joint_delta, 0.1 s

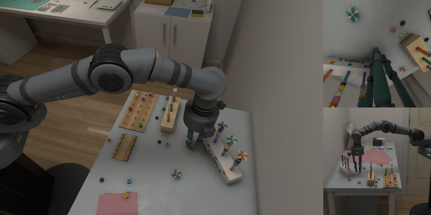R joints 2 5 64 47 -23 83 84, 715 -65 40, -1 1 -100, -91 42 1, 26. Torso joints 693. Base. Camera 536 -385 647, 12 63 -77, 99 -17 1

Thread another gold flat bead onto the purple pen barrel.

R500502501505504488499500
